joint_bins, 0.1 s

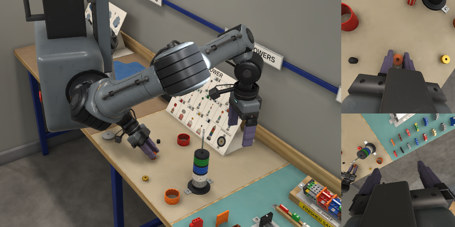R joints -34 136 45 112 -75 34 147, 446 -295 428, 0 0 -100, 0 -100 0, 94. L joints 46 58 -123 122 31 -36 50, 304 152 27, 55 -40 -73, -59 -81 0, 26. Torso joints 519. Base. Camera -47 -1212 1160, 24 80 -55, 96 -28 3

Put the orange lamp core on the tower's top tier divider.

128 128 128 128 128 128 128 255 129 131 129 132 127 127 127 56 128 128 128 128
